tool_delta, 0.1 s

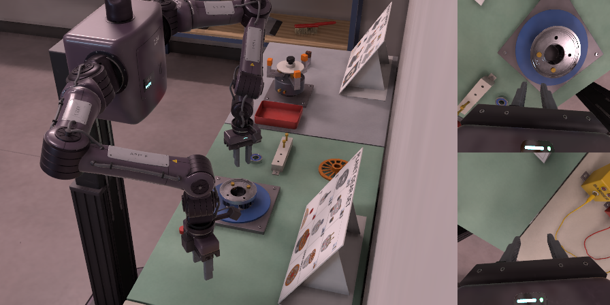R -81 1095 1047, 0 100 0, 45 0 -89, 56. L 27 1167 1579, 0 100 0, -91 0 -41, 28. Base. Camera 1289, -1 58 81, 100 2 0

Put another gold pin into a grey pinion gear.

R500499500500500500500 L473455503500500505500 B500500500
